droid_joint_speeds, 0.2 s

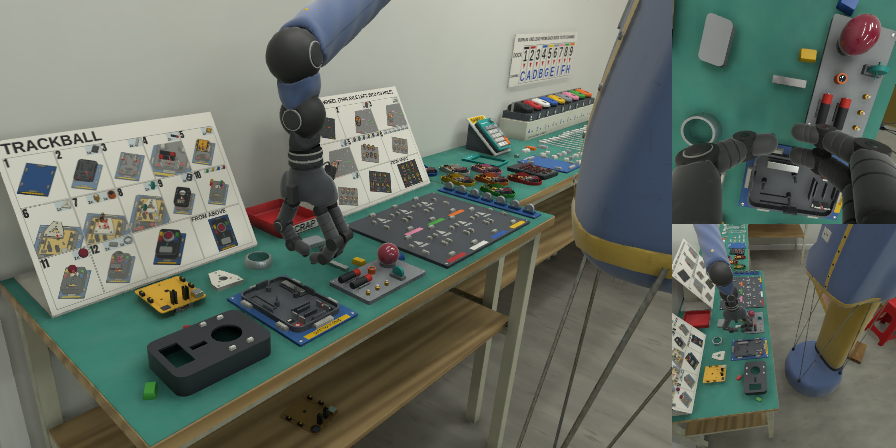R joints 93 25 -115 116 -71 -5 8, 598 -69 44, -5 -6 -100, -99 16 4, 14, tips 0 -19 159, 15 18 161, -15 17 161. Torso joints 744. Camera 165 733 483, 40 -83 -38, -90 -44 3

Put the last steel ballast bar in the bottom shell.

[-0.04, 0.18, 0.05, 0.11, -0.03, -0.10, 1.55, 0.91, 0.000, 0.000, 0.000, 0.000, 0.000, 0.000, 0.000, 0.000, 0.000, -0.015]
